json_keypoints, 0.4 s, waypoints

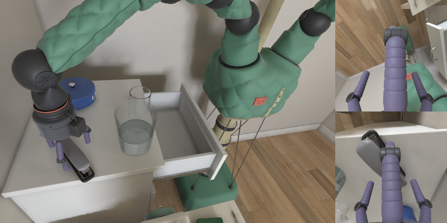R 320 -791 1036, 0 0 -100, 49 -87 0, 91. L 490 -68 1231, 0 0 -100, 0 -100 0, 102. Camera 670 -665 1475, -70 28 -65, 26 96 12
{"right": {"points": [319.5, -791.0, 1155.9, 292.5, -742.0, 1036.0, 346.6, -839.4, 1035.8]}, "left": {"points": [490.6, -68.1, 1350.7, 490.4, -128.9, 1230.6, 490.4, -6.9, 1230.8]}}

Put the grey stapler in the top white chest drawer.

{"right": {"points": [319.1, -792.1, 1127.9, 301.3, -761.7, 1007.8, 336.5, -823.7, 1008.0]}, "left": {"points": [490.8, -68.1, 1350.6, 490.8, -129.0, 1230.5, 490.8, -7.0, 1230.6]}}
